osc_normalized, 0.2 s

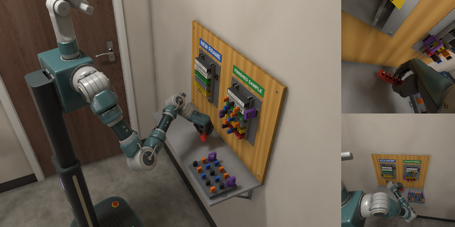R 507 -318 974, 12 -17 -98, 67 -71 21, 16, tips 15 30 124, 24 61 125, 6 61 126, -10 43 56, -22 42 51. Base. Camera -281 -1131 1974, 46 64 -62, 80 -60 -3

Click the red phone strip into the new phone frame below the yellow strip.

[-0.012, 0.022, 0.029, -0.146, 0.069, 0.171, 0.97, 0.000, 0.000, 0.000, 0.000, 0.000, 0.000, 0.000, 0.000, 0.000, 0.000, 0.000, 0.000, 0.000, 0.000, 0.000, 0.000, 0.000, 0.000]
